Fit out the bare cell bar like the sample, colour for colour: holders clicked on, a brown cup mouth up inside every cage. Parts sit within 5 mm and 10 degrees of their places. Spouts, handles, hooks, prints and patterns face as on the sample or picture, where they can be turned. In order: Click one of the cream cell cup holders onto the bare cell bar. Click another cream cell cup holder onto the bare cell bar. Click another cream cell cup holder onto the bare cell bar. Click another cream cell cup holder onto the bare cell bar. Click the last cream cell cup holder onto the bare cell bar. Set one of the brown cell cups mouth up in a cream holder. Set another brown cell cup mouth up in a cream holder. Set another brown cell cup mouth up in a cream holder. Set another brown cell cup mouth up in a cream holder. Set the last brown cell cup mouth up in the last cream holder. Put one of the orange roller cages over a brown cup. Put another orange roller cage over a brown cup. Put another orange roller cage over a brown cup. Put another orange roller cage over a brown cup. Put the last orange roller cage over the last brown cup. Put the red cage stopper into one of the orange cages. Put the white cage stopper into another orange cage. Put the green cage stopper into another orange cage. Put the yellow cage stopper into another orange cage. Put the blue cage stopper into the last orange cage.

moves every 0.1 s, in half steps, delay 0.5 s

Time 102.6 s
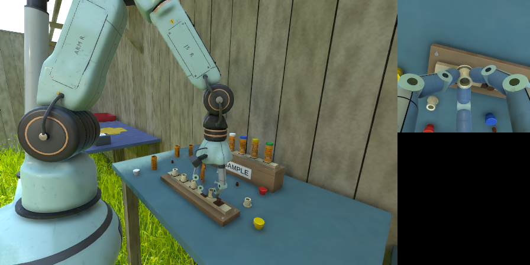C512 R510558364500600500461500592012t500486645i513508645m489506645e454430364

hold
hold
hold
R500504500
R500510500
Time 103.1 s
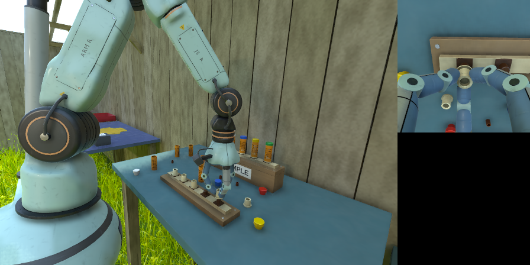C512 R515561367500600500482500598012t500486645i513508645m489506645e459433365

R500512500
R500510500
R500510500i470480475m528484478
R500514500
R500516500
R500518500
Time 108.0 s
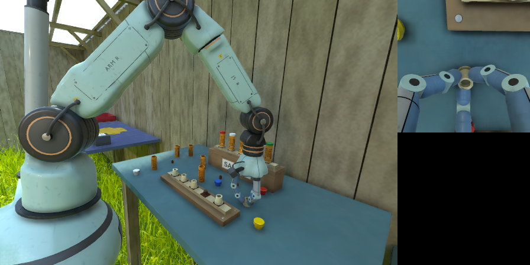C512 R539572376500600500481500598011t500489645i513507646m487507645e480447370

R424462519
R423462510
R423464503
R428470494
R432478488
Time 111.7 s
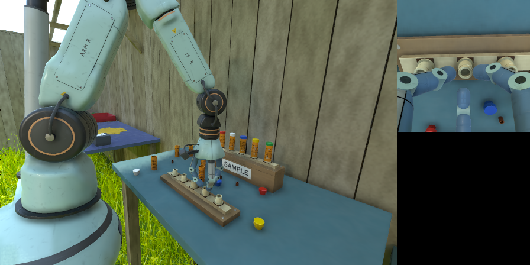C512 R507561379500600500487500599028t500479645i520511646m480511646e454431368

R555516547501534498500
R552520548501534498500
R549524545501534498500
R537526534500528500500
R525526521500518500500
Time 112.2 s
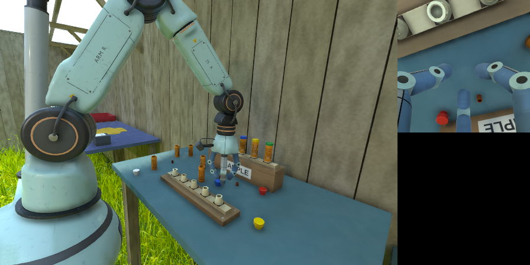C512 R522562392499600499519501598032t500476647i521512647m479512646e465438375

R512516511501510498500
R503506502
hold
hold
R500510500t500505500i496498500m504498500
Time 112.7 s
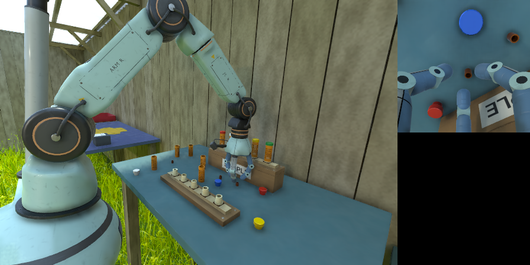C512 R535567404499600500548501588032t500476647i521512647m479512646e476447381

R501522498t500507498i492495497m508496497
R501520498t500504500i496498500m504498500
R500514500t500508496i490494495m510494495
Rt500499501i501501501m498501501
Rm498501501
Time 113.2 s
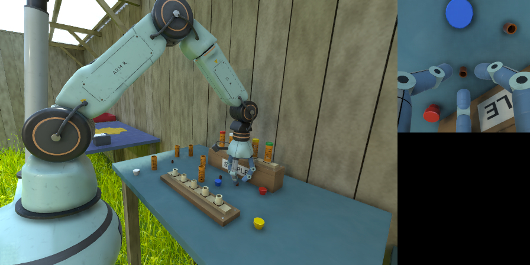C512 R537570406500600500552500585032t500476647i521512647m479512646e478449382

hold
hold
Rt500505500i497498501m503498501
hold
Rt500505500i496498500
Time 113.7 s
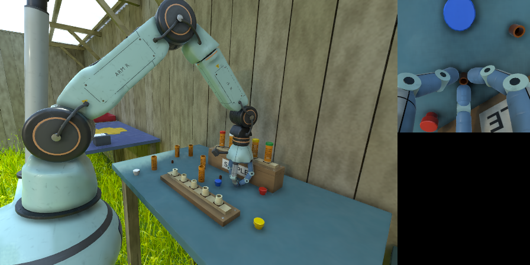C512 R537574406500600500552500585013t500485644i512507644m488507644e479451383

Rt500505500i495497500m505497500
Rt500505500i495497500m505497500
Rt500505500i495497500m505497500
Rt500501499i497499498m502499498
Rt500504497i493496496m506496496
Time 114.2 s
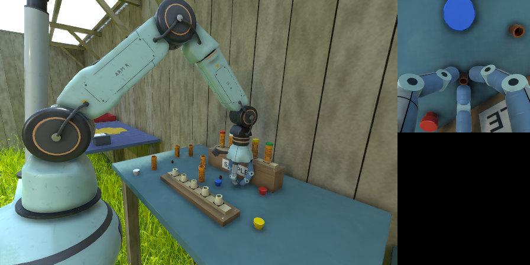C512 R537574406500600500552500585015t500485647i514508647m486508647e479451383

hold
Ri495497497m506497497
hold
hold
R490486483500488500500
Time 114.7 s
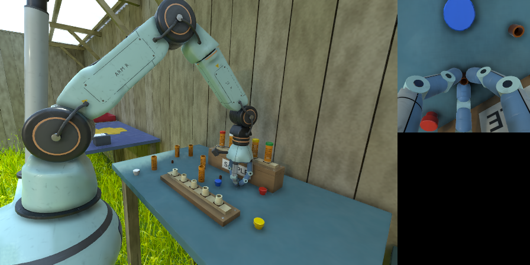C512 R537574406500600500552500585008t500488647i510506647m489506647e479451383

R480470463500476500500
R469464445500470500500
R461464434500466500500
R460468433499464502500
R459470430499462502500
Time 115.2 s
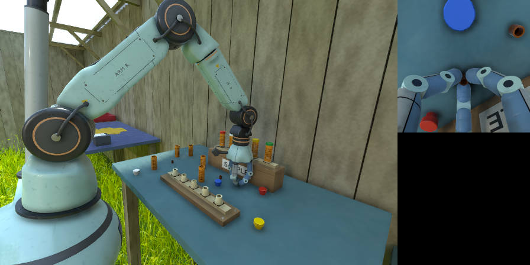C512 R537574405500600500551500586007t500489646i510506647m490506647e479451383

R459472428499462502500
R458474429499462502500
R458478429499464502500
R461484434500466500500
R471498449500472500500
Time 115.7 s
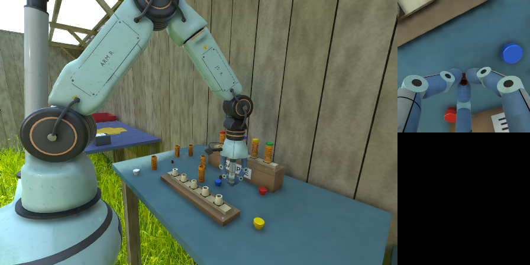C512 R527564389500600500522500598007t500489646i510506647m490506647e470441375

R480508466499480502500
R492508484
hold
Ri495496497m505496497
hold
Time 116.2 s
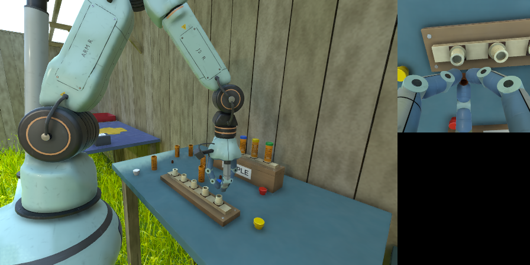C512 R516559370501600501488499599007t500489646i510506647m490506647e458433366

hold
R502502501
R502506501
R500508500
R499508502
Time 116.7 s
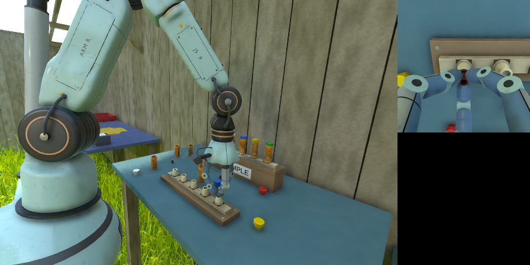C512 R514560367500600500482500598007t500489646i510506647m490506646e458432365

R499506502
R498504499
R498504499
R500506500
R500504500
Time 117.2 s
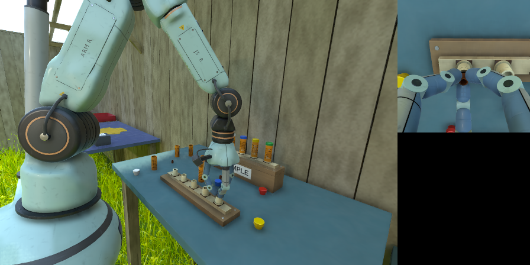C512 R515561367500600500482500598007t500489646i510505647m490505646e459433365

R500502500
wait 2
R498500499t500502499i498498499m503499499
Rt500501500i499500500m501500500
R500500500t500498500i502501500m498501500
R500496500t500496500i504502500m496502500
R500484500t500493500i506503500m495503500
R503474500i505503500
R503480500
hold
